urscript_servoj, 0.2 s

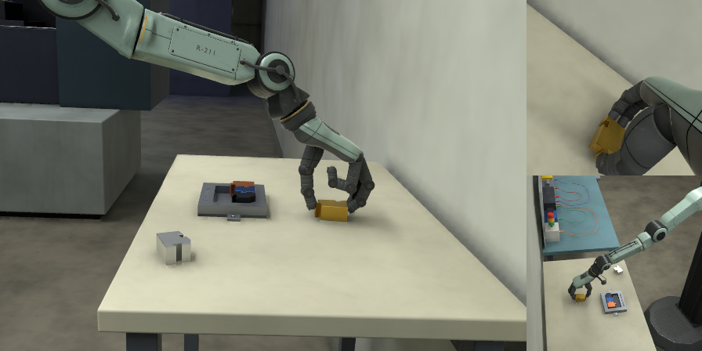R joints 0 51 24 -16 -39 25, 867 -12 892, 2 -1 -100, 96 -27 2, 54, tips 19 20 148, 31 94 150, 8 91 150, -13 48 76. Torso joints 755. Camera 444 -908 1195, 29 92 -26, 96 -29 5
servoj([-0.0068, 0.8915, 0.4174, -0.2779, -0.6830, 0.4414])
rq_move(136)
set_thumb([0.019, 0.020, 0.148])
set_index([0.031, 0.094, 0.150])
set_middle([0.008, 0.091, 0.150])
set_ring([-0.013, 0.048, 0.076])
set_torso([0.755])

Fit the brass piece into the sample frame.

servoj([-0.0069, 0.8735, 0.4657, -0.2690, -0.7113, 0.4298])
rq_move(168)
set_thumb([0.021, 0.046, 0.143])
set_index([0.030, 0.078, 0.148])
set_middle([0.007, 0.078, 0.147])
set_ring([-0.013, 0.049, 0.074])
